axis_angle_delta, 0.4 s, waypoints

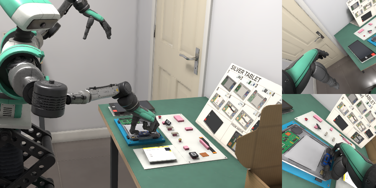R 491 -294 874, -2 2 -100, 100 -2 -2, 24, tips 17 20 107, 17 73 108, 6 44 65, -10 41 58, -21 41 52. L 400 208 1166, 0 0 -100, -100 0 0, 96, tips 15 12 123, 21 -106 124, 4 -106 125, -13 -107 122, -28 -104 102. Base. Camera 83 -1512 1494, 29 90 -33, 96 -29 3

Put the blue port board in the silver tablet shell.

right position: 0.0 0.0 -1.0; rotation: 0.63 -0.51 0.58 0.9; gripper: 0.9; thumb: 0.0 0.4 -0.1; index: 0.0 -0.4 -0.2; middle: 0.0 0.0 0.0; ring: 0.1 0.0 0.1; little: 0.1 -0.1 0.0
left position: 0.0 0.0 0.0
base: 0.0 0.0 0.0
